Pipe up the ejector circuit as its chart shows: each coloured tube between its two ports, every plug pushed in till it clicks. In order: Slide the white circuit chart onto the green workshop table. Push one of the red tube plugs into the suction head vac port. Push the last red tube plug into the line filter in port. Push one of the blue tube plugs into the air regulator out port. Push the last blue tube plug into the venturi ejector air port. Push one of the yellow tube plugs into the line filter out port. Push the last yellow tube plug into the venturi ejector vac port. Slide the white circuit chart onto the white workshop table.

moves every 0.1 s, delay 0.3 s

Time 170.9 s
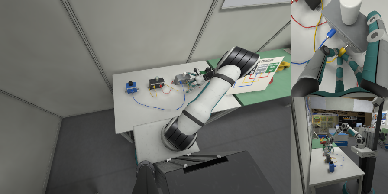C559 R603680396443580521582556510009t500487646i599462638m508510646r494510644l411471645e588562327

R495503504495500499500
R496502505493500498500t501529477i495507504
R497500504493499498500
R497500505493500498500
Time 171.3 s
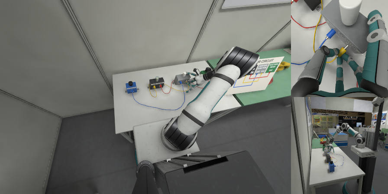C559 R603680397444580520582556510009t500487646i601462637m508510646r494510644l411471645e588562327

R497500506494500498500
R497500505496500499500
Rt501529477i495504504m486477481r514478481
hold
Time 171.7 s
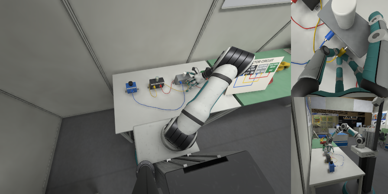C559 R602680398445582514584555506009t500487646i601464637m507510645r493510645l411471645e586564329

hold
R498502501i494504504
R499502499t500523484i496503503m489482487r511483486
Rt500508495i499501501m496493496r504494496
Rt500499500i500499500m499500500r499500500
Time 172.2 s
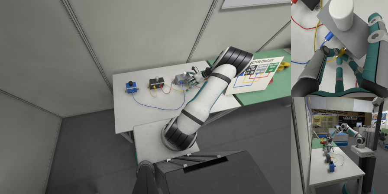C559 R602680399445583512584554505009t500487646i600466638m507510645r493510645l411471645e586564330

Ri499500500m500501500r499500500
Rr500501500
Rt500500499m501501499r500501499
R498501499r499501499
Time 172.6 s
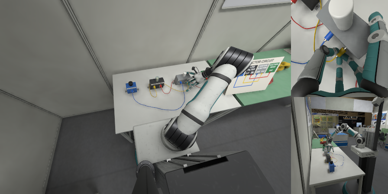C559 R602680398445583512584554505012t500484646i601464637m507511646r492511645l411471645e586564329

Rt500500499i499502502m501501500r499501500
Rm501501500
R498499498501496500500
R498497498503493500500t500498501i510499493m502501502r499502502l477492484
Ri510498492m500498502r501499502
Rm502501501
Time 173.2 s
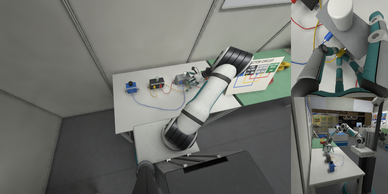C559 R602680398445583512584554506016t500483645i603465637m508513645r491512645l411471645e586564329

Rr503496500l493498494
hold
Rt500512494i499501502m493489494r507491493l501501501
Rt500524485i496501503m486480486r513482485l506502505
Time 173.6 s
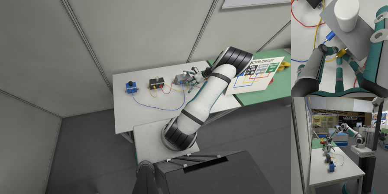C559 R602680398445583511583554511018t500482646i611464630m509514647r491512647l389463630e586564329

Rt500529477i494502505m482475479r517477478
Rt500524483i494502505m487481485r514482484l506502505
R499499502t500522485i494502505m488482486r514483485l506502505
R498499504t500521486i494502505m488482487l506502505
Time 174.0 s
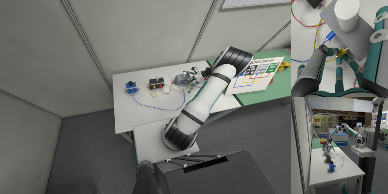C559 R602680398445583510583554511011t500486645i609464632m507511645r492509646l391465632e586564329

R498498504t500521485i494502504m488481486l506502504
Rt500524482i494502504m487479484r516481482l506502504
R498499503t500527479i494502504m486477481r518479479l506502504
Ri493502504l507502504
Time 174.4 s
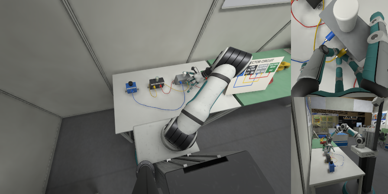C559 R601680399445583510583554511010t500486644i603467637m506511645r492509645l398467638e586565330

hold
R498500504i493502504
R498501505i493502504l503501501
R498500506
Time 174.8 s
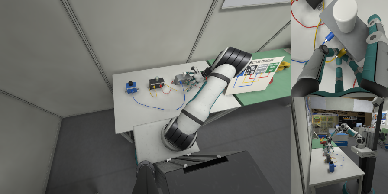C559 R601680399445583510583554511010t500486644i599468640m506511645r491509645l406469643e586565330

R498500506t499526480l503501501
R498500506500500499500
R497500507t499526480i494503504r519479479
R496500506
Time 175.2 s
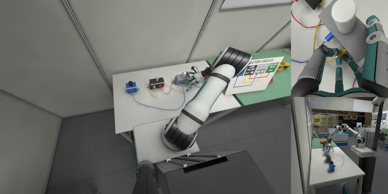C559 R601680400444582511583554512010t500486644i597468641m506511645r491509645l410470644e586565331

R496500505t499526480i494503503
R497501505
R497501506
R498501507
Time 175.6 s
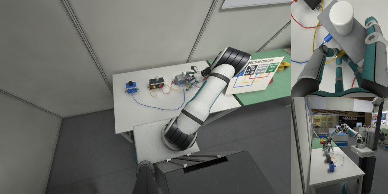C559 R601680400445583510583554512010t500486644i595468642m506511645r491509645l411471645e586565331

Rm486477481r518479480
R497501507
hold
hold
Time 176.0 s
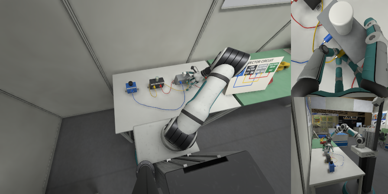C558 R601680401445583510583554512010t500486644i593469643m505511645r491509645l411471645e586566332

R497501504
R498501501
R499501498500500500500
R499501496
R499501496
hold
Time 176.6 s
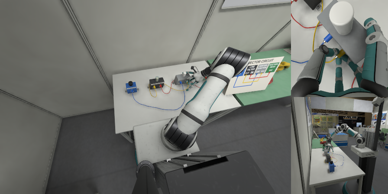C559 R601680400445583511583554512010t500486644i593469643m506511645r491509645l411471645e586565331

Ri496502503m484477480r516479481
hold
hold
R498500498
R498500499t500521485i496502502m487482485r512484486
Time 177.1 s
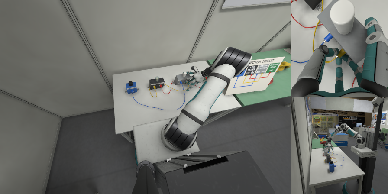C559 R601680399445583511583554512010t500486644i595469642m506511645r492509645l411471645e586565330

Rt500507496i499501501m496493496r505494496
Rt500499500i501500500m501500500r501500500
Rr500501500
Ri499500501m500500499
Rt500500499m500500499r500500499
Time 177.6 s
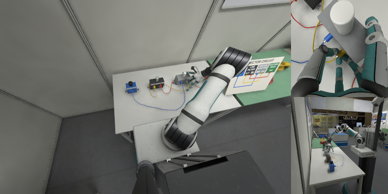C559 R601680400445583511583554512012t500485644i596468641m507512646r491509646l411471645e586565330

Rt500498499i497501501m501502499r499502499
hold
R499500499t500498500m502501500r499502500
Rt500500501i498501501r499501501
Rt500502500i498501502m502501501
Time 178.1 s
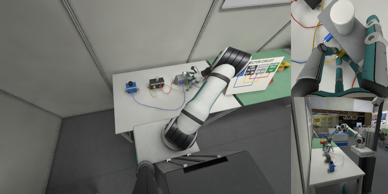C559 R601680400445583511583554512016t500483644i597468641m508514645r490511645l411471645e586565330

Rt500503500
Ri497502502r500499500
Rt500500499m503502502r500500499
Rt500496501i502500499m507505502r497505500l490497495
Rt500493502i510498493m509506502l487496492
Ri511497492m510506502r498505501l487496492
Ri513497490m510506503r499503501l488496492
Ri508497493m510505503l491497494
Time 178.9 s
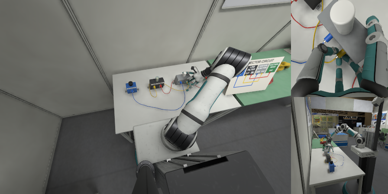C559 R601680400445583511583554512019t500482644i598468641m508515645r489513645l409470644e586565330

Rl492498494
Rm508502501l496499496
hold
R499498500m508501501l497499497
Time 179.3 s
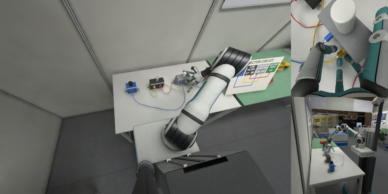C559 R601680399445583510583554512031t500477646i612464630m513521647r487518646l392465633e586565330

R501494500m508500502
R504489499l496499496
R506483497m507498501l497499497
R506478496m505497501
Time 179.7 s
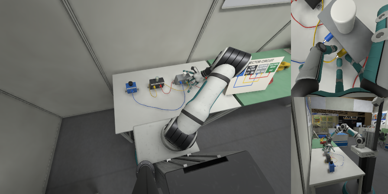C559 R601680399445583510583554511032t500477646i612463629m514522646r486518646l391465632e586565330

R504472495m502497500
R502469493m498498499
R501474494m494499498
R500483496m494500499
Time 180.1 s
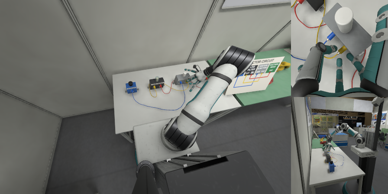C559 R604674398445583510583554512034t500477646i612463629m520521648r486518646l389464631e586562328

R499492498
Rm498500500
hold
Rt500501500m498499500r501499500l499499499
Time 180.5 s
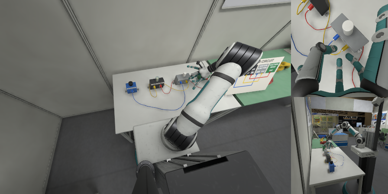C559 R605663397445583510583554512032t500477646i612463629m516519647r486518646l388464630e584557324

Rt500502499m498498499r502498499
Rt500512494i498501503m493490494r507491494l501500501
Rt500501500i501500500m499499500r501499500l499500499
Rt500506497i498501502m496495497r503495497l501500501
Rt500512493i495501504m493490494r507490494l503501503
Rt500497502i501500499m502502502r498502502l498500498
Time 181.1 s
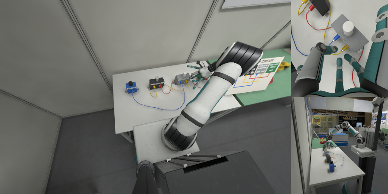C559 R604663396445583510583554512023t500481644i612464629m511516645r489515645l388463630e583556324

Rt500500501i502499498m499499500r501499500l500500499
Rt500490506i507498493m505508505r495508505l497499497
Ri504499496
Ri503499498
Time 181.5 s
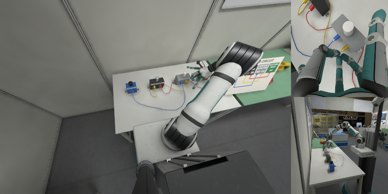C559 R604663396445583510583554512007t500489640i607465635m507509642r493509642l390464632e583556324

Rt500498501
R500496499i504499496
R500492499i503499497e500493500
R499487498e500487500
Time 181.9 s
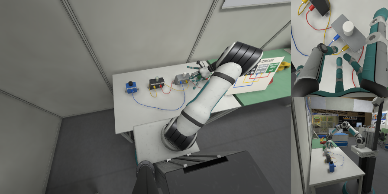C559 R604663396445583510583554512024t500480646i609465633m512516647r488516646l387463629e583556324

R499483498e500483500
R499480499e500481500
R500476499e499478500
R499472499e499476498
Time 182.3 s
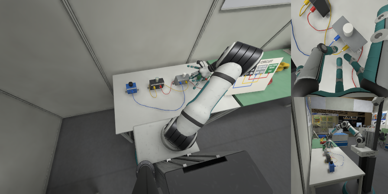C559 R604663396445583510583554512025t500479647i613464629m512517647r488516646l387463629e583556324

R499473499e499477499
R499478499e500479500
R500480498e500480500
R500479498e500480500
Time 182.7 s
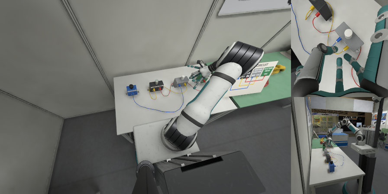C559 R604661396445583510583554512025t500479647i613464629m512517647r488516646l387463629e583556323

R499477499e500479500
R499477499e500478500
R499477499e500478500
R499478498e500478500
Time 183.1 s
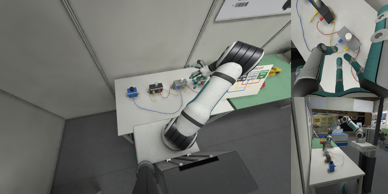C559 R605661396445583510583554512025t500479647i613464629m512517647r488516646l387463629e583556323

R499477498e500478500
R499477499e500479500
R500479499e500480500
R499480499e500480500
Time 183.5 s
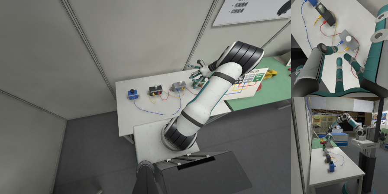C559 R604661396445583510583554512025t500479647i613464629m512517647r488516646l387463629e583556323

R499479498e500479500
R499477498e500479500
R500478498e500480500
R499479499e500480500
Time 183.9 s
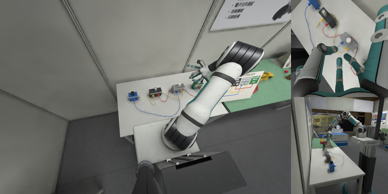C559 R604661396445583510583554512025t500479647i613464629m512517647r488516646l387463629e583556323

R499479499e500480500
R499479499e500480500
R499479498e500480500
R499481498e500480500
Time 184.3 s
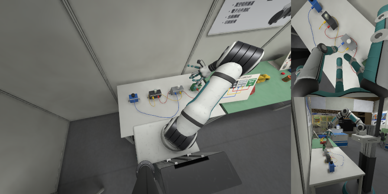C559 R604661396445583510583554512025t500479647i613464629m512517647r488516646l387463629e583556323

R500485498e501482501
R499489498e501488501
R499494499e500494500
R499497499
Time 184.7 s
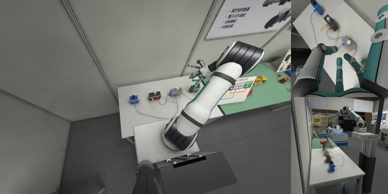C559 R604661396445583510583554512025t500479647i613464629m512517647r488516646l387463629e583556324

hold
hold
hold
B500498500
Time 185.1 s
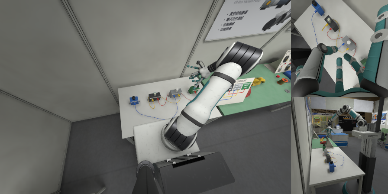C559 R604663396445583510583554512025t500479647i613464629m512517647r488516646l387463629e583557324

B500492500
B499485500
B498477500
B498470500
B498463500
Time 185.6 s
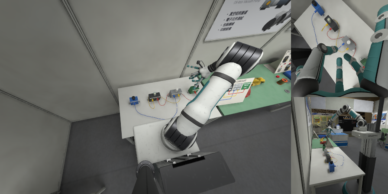C559 R605662397445583510583554512025t500479647i613464629m512517647r488516646l387463629e584556324

B497457500
B497453501
B497449501
B497446500
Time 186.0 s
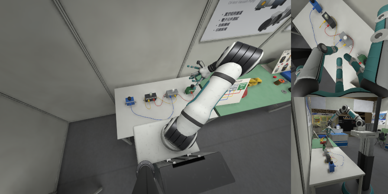C559 R605662396445583510583554512025t500479647i613464629m512517647r488516646l387463629e584556324

B497443500
B496442500
B496442501
B496443501
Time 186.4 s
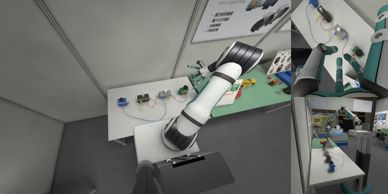C559 R605663396445583510583554512025t500479647i613464629m512517647r488516646l387463629e584556324

B497445500
B497448500
B497451500
B497456500
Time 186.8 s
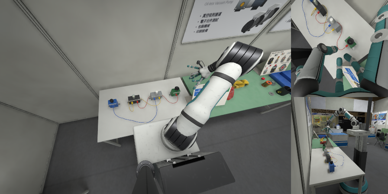C559 R604663396445583510583554512025t500479647i613464629m512517647r488516646l387463629e583556324

B498462500
B498468500
B498474500
B499482500
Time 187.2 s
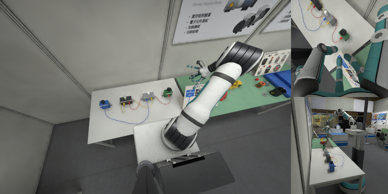C559 R604663396445583510583554512025t500479647i613464629m512517647r488516646l387463629e582556324

B500489500
hold
hold
hold
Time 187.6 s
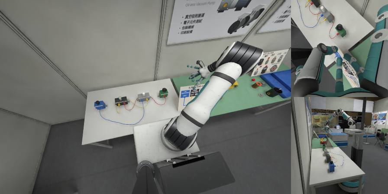C559 R604663396445583510583554512025t500479647i613464629m512517647r488516646l387463629e582556324

hold
hold
hold
hold
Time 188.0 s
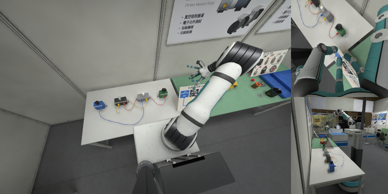C559 R604663396445583510583554512025t500479647i613464629m512517647r488516646l387463629e583556324

hold
R501500499500497499500t500498500m501502500r499502500
R503501499501494499500t500494500m503505500r496505500
R506503500501490498500t500493500m504505500r496506500
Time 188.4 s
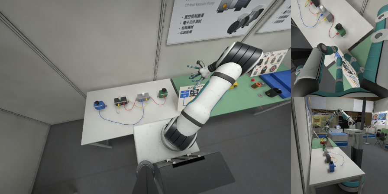C559 R604663396445583510583554512025t500479647i613464629m512517647r488516646l387463629e583557324

R510504500502486497500
R511505501502483496500m502502500
R511506501502482495500
R511505501502482495500
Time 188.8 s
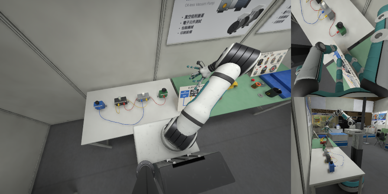C559 R606664397446584506583552520035t500474647i613464629m515520647r485520646l387463629e584559326

R512505501502482495500
R511506500503482495500
R511505500503482494500
R511505501503482494500
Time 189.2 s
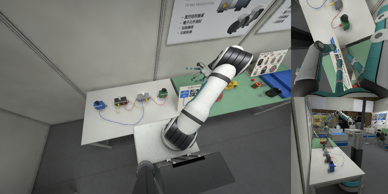C559 R612667397451587495577546544040t500472647i613464629m516522647r484522647l387463629e586565330

R511505501503482495500
R511506501502482495500
R511505501502482495500
R511506500501482495500
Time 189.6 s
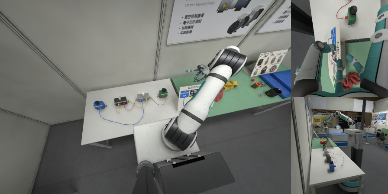C559 R618670398461591486565538566040t500472647i613464629m516522647r484523647l387463629e586569333

R512505500501482496500
R511505501501482496500
R511506501500482496500
R511505501500482496500
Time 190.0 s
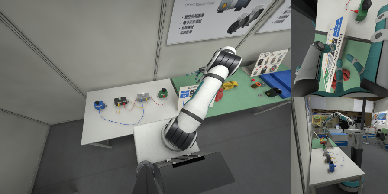C559 R623673399473594479546532583040t500472647i613464629m516522647r484523647l387463629e586573336

R511505501501482497500
R511505500501482496500
R511506500502482495500
R510505500502483496500
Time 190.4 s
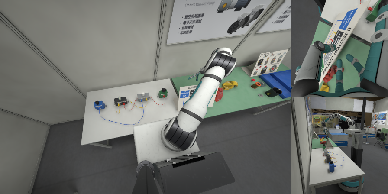C559 R629676399484595473523530593040t500472647i613464629m516522647r484523647l387463629e586577338

R510504500502484496500
R507503499501488497500
R504501499501493498500
R501500499501497499500
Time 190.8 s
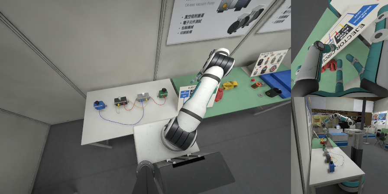C559 R635679400497596473498527596040t500472647i613464629m516522647r484523647l387463629e585577339

hold
hold
R499499499
R499500499
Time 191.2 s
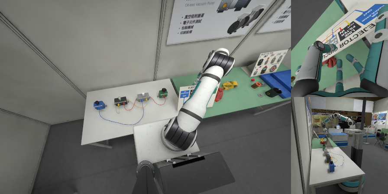C559 R638680400503597475487526596040t500472647i613464629m516522647r484523647l387463629e584577339

R499504497
R500510495
R500516494
R500519493
R500517494
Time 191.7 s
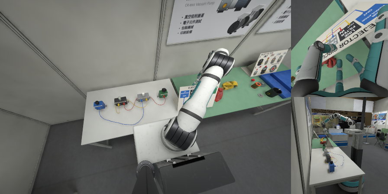C559 R638681400503597475487526596040t500472647i613464629m516522647r484523647l387463629e584577339

R500512495
R499506496
hold
hold
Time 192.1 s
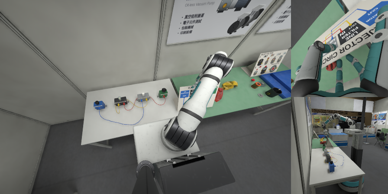C559 R638689398503597474487526596040t500472647i613464629m516522647r484523647l387463629e586580340

Rt500502500m499498500r501499500
Rt500505500m497496500r503496500
Rm497496500
Rt500505500m497496500r503496500
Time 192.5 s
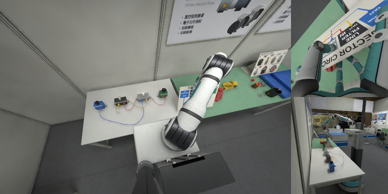C559 R638691397503597475487526596040t500472647i613464629m516522647r484523647l387463629e586580340

Rt500505500m497495500r503496500
Rt500505500m497495500r503496500
Rt500505500m496495500r503496500
Rt500505500m496495500r503495500
